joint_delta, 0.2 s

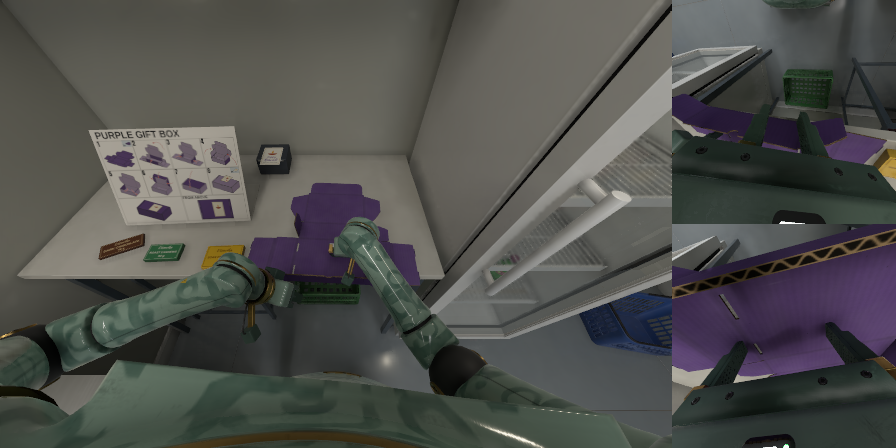R joints 21 -7 -36 85 25 -103 65, 465 -14 877, 38 2 -93, -5 100 0, 110. L joints 19 46 -54 132 60 -93 82, 305 139 920, 25 -27 -93, 23 95 -21, 39. Torso joints 435. Base. Head 5 52. Camera 108 6 1466, 62 6 -78, 9 -100 0

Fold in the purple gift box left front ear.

R504504495474502524494499 L506538445512476534293536 T499 B500500500 E501500
